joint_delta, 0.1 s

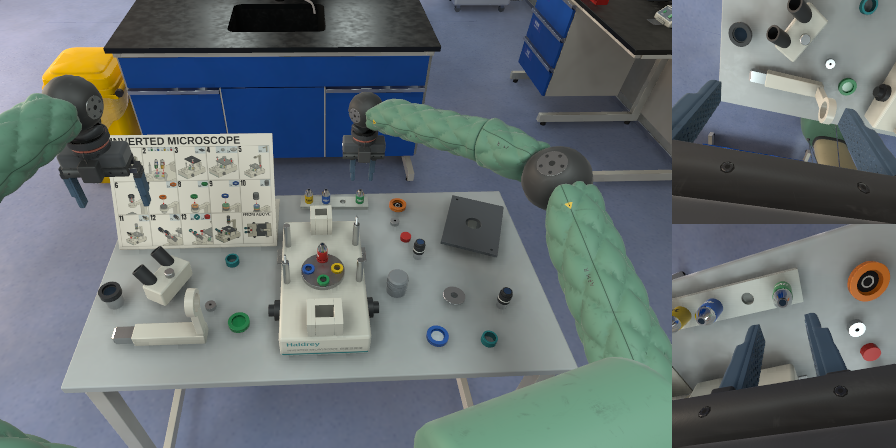R joints 106 3 -121 52 -58 78 44, 997 63 116, -1 0 -100, -5 -100 0, 39. L joints -15 118 23 100 117 -90 19, 670 585 338, 0 0 -100, 0 -100 0, 110. Torso joints 578. Camera -24 206 950, 71 -5 -71, -6 -100 2

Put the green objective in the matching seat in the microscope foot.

R487496500488491492471500 L501499500501500499500500
